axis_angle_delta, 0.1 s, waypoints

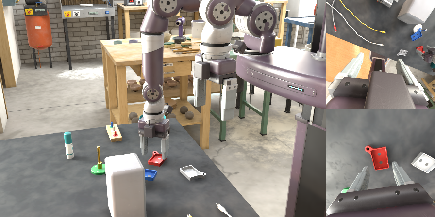R 393 -277 41, 0 1 -100, -60 80 1, 64. L 411 51 320, 0 0 -100, 0 -100 0, 94. Base. Camera 911 681 633, -47 -81 -37, -86 50 -1

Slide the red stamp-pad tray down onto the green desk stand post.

right position: -0.1 0.0 0.0; rotation: -0.31 0.16 0.94 0.3
left position: 0.0 0.0 0.0; rotation: -0.57 -0.82 -0.01 0.1
base: 0.1 0.0 0.0
